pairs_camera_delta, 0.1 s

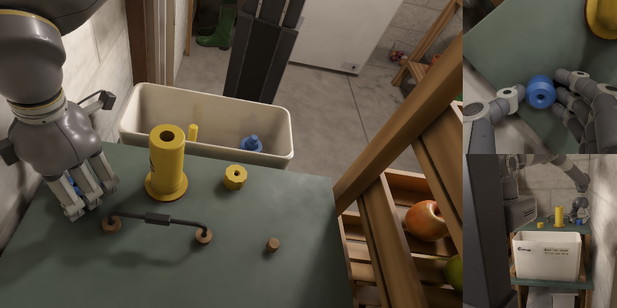R -266 54 503, -16 63 76, 76 57 -31, 43, tips 0 -33 176, 30 30 177, 0 33 178, -30 30 178. Camera 1392, 17 -62 -76

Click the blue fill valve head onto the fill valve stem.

position x=+0 y=+0 z=+0 grip=-16 thumb thumb_x=+0 thumb_y=+9 thumb_z=-3 index index_x=+0 index_y=-2 index_z=-1 middle middle_x=+0 middle_y=-5 middle_z=-1 ring ring_x=+0 ring_y=-3 ring_z=-1
